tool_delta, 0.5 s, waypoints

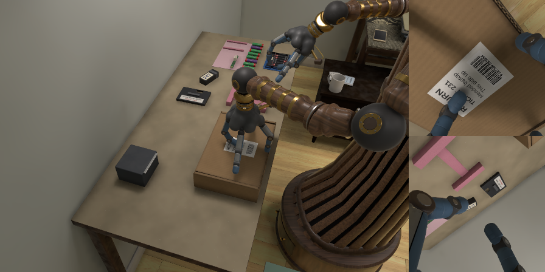R 282 740 1166, -63 77 11, -75 -64 13, 40, tips 0 -30 179, 146 0 157, 0 30 179, -146 0 157. L 138 880 833, 7 100 -2, 95 -8 -30, 96, tips 0 81 182, 138 0 165, 0 -35 173, -143 0 161. Base. Camera 1776, -1 71 71, 100 1 0

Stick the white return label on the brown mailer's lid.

R500500500t500500501i500500501m500500500r500500500 L499510501499500500518t500490497i508500493m500474505r496500496 B500500500
